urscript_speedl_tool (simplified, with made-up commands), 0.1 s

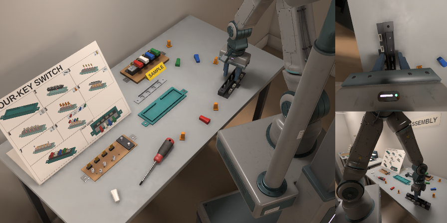R 261 1032 1120, 0 100 0, -85 -1 53, 38. Base. Camera 1076, 0 75 67, 100 -1 0

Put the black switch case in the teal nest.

speedl(in_tool([0.001, 0.000, 0.034, 0.00, 0.00, 0.00]), a=5)
rq_move(167)
set_base([0.000, 0.000, 0.00])
